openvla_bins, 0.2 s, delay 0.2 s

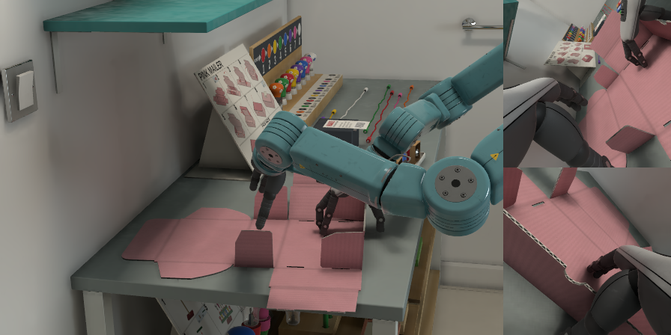R 202 120 1680, 9 95 31, -99 4 17, 96, tips 16 -8 123, 21 106 124, 4 106 125. L 15 64 1493, -24 82 51, 0 53 -85, 96, tips 15 10 124, 21 -103 125, 4 -105 125. Base. Camera 653, -3 -95 -30

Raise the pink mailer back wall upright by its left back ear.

128 128 128 128 128 128 254 128 128 128 128 128 128 128 128 128 127 130 130 128 128 128 155 128 121 128 128 134 128 128 134 128 128 128 128
